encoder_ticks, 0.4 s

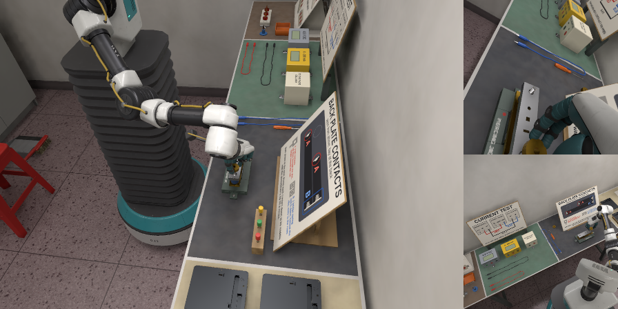R joints 39 37 60 66 -103 -81, 489 -435 109, -3 0 -100, 30 96 -1, 21, tips 16 27 124, 24 64 125, 6 63 125, -10 43 56, -22 42 51. Torso joints 394. Base. Camera 624 -1134 877, -14 69 -71, 99 15 -5
2497,2469,2735,2801,881,1123,21,16,27,124,24,64,125,6,63,125,-10,43,56,-22,42,51,394,0,0,2048

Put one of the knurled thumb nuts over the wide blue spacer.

2484,2473,2751,2806,892,1123,6,17,43,120,22,53,122,6,58,123,-10,43,56,-21,41,52,394,0,0,2048
